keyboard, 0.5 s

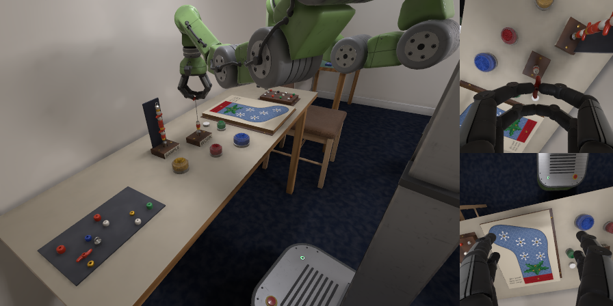R 167 289 948, 0 100 0, -67 0 -74, 126, tips 18 -74 147, 18 74 147, -18 74 147, -18 -74 147. L -132 323 860, 0 100 0, -99 0 13, 5, tips 18 10 130, 18 -11 130, -18 -6 129, -18 6 129. Base. Camera 495, -1 55 83, 100 2 0

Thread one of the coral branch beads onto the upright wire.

L> a1 f53 x5
